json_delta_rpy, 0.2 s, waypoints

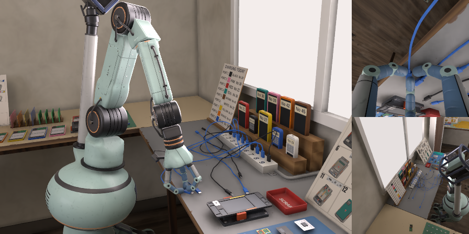R 134 -325 2, 13 -18 -97, 99 11 11, 11, tips 0 -14 133, 12 7 133, -11 6 130. Base. Camera -208 -1157 515, 34 89 -29, 93 -37 -4

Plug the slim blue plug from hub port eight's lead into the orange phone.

{"arm": {"position": {"x": 0.7, "y": 0.7, "z": -6.0}, "rotation": {"roll": 0.3, "pitch": 0.1, "yaw": 0.1}, "grip": 0.05, "thumb": {"thumb_x": 0.0, "thumb_y": 0.2, "thumb_z": 0.4}, "index": {"index_x": -4.0, "index_y": -3.0, "index_z": 0.0}, "middle": {"middle_x": 2.0, "middle_y": -1.0, "middle_z": 3.0}}, "base": {"forward": -0.2, "left": 0.0, "turn_left": 0.0}}
